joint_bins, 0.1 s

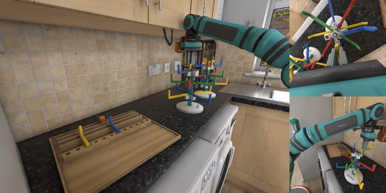R joints -4 17 54 0 109 12, 781 55 288, 0 0 -100, 13 99 0, 11. Base. Camera 132 698 363, 85 -43 -31, -46 -89 -2

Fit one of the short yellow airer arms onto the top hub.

128 128 128 128 128 128 0 128 128 128
